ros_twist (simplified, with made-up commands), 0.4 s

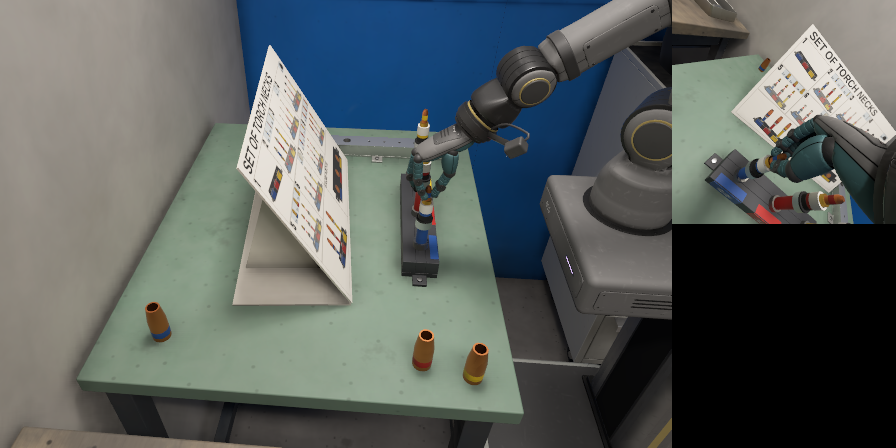R 419 91 152, 0 0 -100, 100 -2 0, 3, tips 12 32 104, 20 47 106, 5 48 105. Base. Camera 506 747 627, 7 -76 -64, -100 -9 0

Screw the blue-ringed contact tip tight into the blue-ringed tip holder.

twist: {linear: {x: 0.002, y: 0.003, z: -0.003}, angular: {x: 0.00, y: 0.00, z: -1.91}}
gripper: {position: 0.000}
thumb: {thumb_x: 0.000, thumb_y: 0.000, thumb_z: 0.000}
index: {index_x: 0.000, index_y: 0.000, index_z: 0.000}
middle: {middle_x: 0.000, middle_y: 0.000, middle_z: 0.000}
cmd_vel: {linear: {x: 0.000, y: 0.000}, angular: {z: 0.000}}
